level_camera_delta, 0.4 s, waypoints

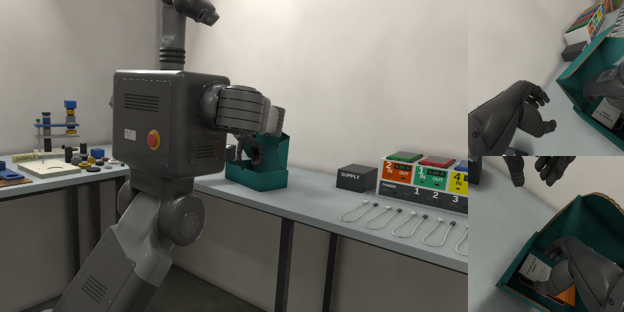R 71 321 1494, 0 100 0, 79 0 62, 60, tips 15 9 125, 21 84 125, 4 84 125, -13 83 122, -27 80 109. L 38 204 1617, 23 97 -3, -95 22 -23, 40, tips 15 -19 125, 21 -74 126, 4 -74 126, -13 -74 122, -27 -76 109. Base. Camera 395, 1 19 98, 100 -5 0

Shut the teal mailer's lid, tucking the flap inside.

R460454437501498499507t500497500i500504500m500504500r500505500l500510500 L516498502500500499501t500500500i500500500m500500500r500500500l500500500 B500500500
